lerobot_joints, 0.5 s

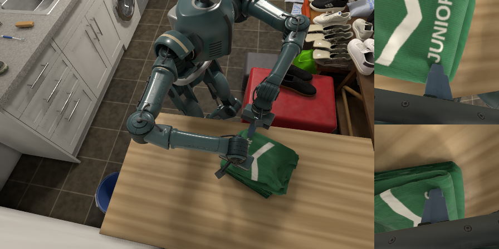R joints 94 70 -98 100 -81 82 110, 444 -350 918, -1 15 -99, -99 -15 -2, 0. L joints 94 -11 -99 72 -85 63 1, 422 -208 921, 6 -32 -95, -99 -15 -1, 0. Torso joints 363. Base. Camera 529 -641 1738, -36 33 -87, 76 64 -8
{"right_j1.pos": 94.0, "right_j2.pos": 69.7, "right_j3.pos": -97.6, "right_j4.pos": 99.6, "right_j5.pos": -81.4, "right_j6.pos": 82.0, "right_j7.pos": 110.3, "right_grip.pos": 0, "left_j1.pos": 93.8, "left_j2.pos": -11.0, "left_j3.pos": -98.5, "left_j4.pos": 72.1, "left_j5.pos": -84.6, "left_j6.pos": 63.5, "left_j7.pos": 1.4, "left_grip.pos": 0, "t1.pos": 363.4, "forward.pos": 0.0, "left.pos": 0.0, "turn_left.pos": 0.0}

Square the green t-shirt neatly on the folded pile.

{"right_j1.pos": 94.8, "right_j2.pos": 74.9, "right_j3.pos": -96.3, "right_j4.pos": 105.8, "right_j5.pos": -82.8, "right_j6.pos": 80.2, "right_j7.pos": 111.2, "right_grip.pos": 36, "left_j1.pos": 97.0, "left_j2.pos": -10.9, "left_j3.pos": -99.3, "left_j4.pos": 77.8, "left_j5.pos": -88.0, "left_j6.pos": 62.5, "left_j7.pos": 7.9, "left_grip.pos": 35, "t1.pos": 363.6, "forward.pos": 0.0, "left.pos": 0.0, "turn_left.pos": 0.0}
